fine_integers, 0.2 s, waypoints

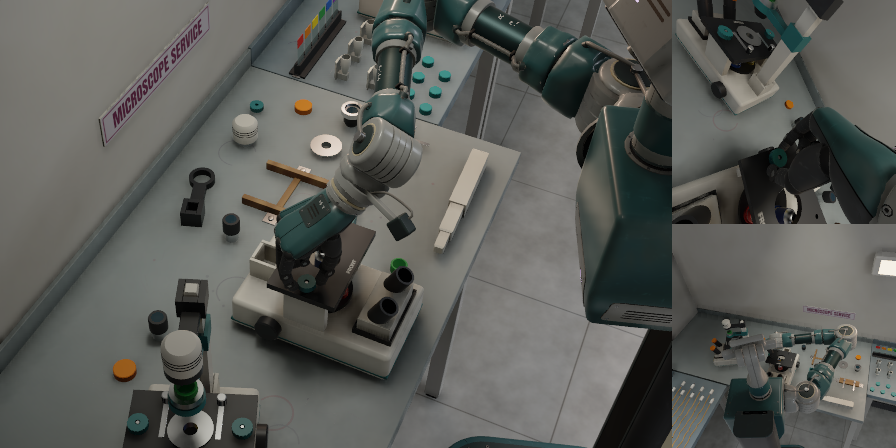R 456 16 152, 1 -1 -100, 89 45 1, 13, tips 18 27 125, 15 64 126, 7 45 69, -10 42 62, -22 41 56. Base. Camera 385 862 1186, 3 -68 -73, -99 -9 5
45649,1625,15216,16370,26619,-19,1281,1844,2676,12457,1542,6440,12563,653,4473,6909,-979,4160,6203,-2203,4070,5567,0,0,0

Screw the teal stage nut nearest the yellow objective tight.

45648,1627,15241,16376,26615,-19,1573,1045,2535,12456,2138,6590,12561,650,4467,6835,-980,4159,6169,-2176,4071,5520,-7,-4,-1
